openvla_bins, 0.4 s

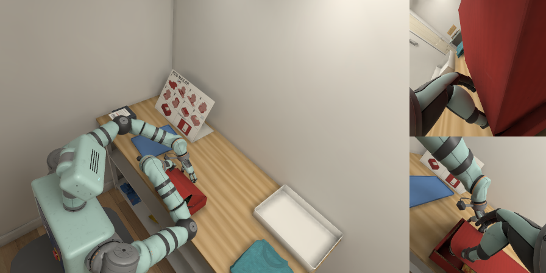R -188 166 1252, -20 58 79, 74 -45 51, 51, tips 13 6 104, 18 73 105, 4 67 104. L -92 219 1410, -10 70 71, -72 -54 43, 66, tips 11 0 105, 17 -79 105, 3 -78 106. Base. Camera 2012, 11 -70 -70

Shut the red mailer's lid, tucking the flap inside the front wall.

129 137 140 155 151 110 223 128 128 128 128 128 128 127 133 127 128 128 128 128 128 128 210 129 128 128 128 128 127 128 128 128 128 128 128
